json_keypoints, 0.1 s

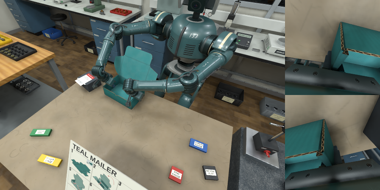R 476 -278 25, -43 -8 -90, 18 -98 0, 9. L 431 -52 30, -42 -7 -90, 17 -98 0, 9. Base. Camera 857 372 719, -50 -46 -74, -70 72 3
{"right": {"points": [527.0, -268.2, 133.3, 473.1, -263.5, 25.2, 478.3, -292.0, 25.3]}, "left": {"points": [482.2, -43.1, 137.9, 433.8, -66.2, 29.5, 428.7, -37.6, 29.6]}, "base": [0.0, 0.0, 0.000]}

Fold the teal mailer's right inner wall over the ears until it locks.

{"right": {"points": [528.9, -268.7, 132.4, 475.2, -268.3, 24.7, 478.9, -288.0, 24.6]}, "left": {"points": [482.4, -42.5, 119.5, 432.9, -64.3, 11.4, 428.0, -35.7, 11.7]}, "base": [0.1, 0.0, 0.000]}
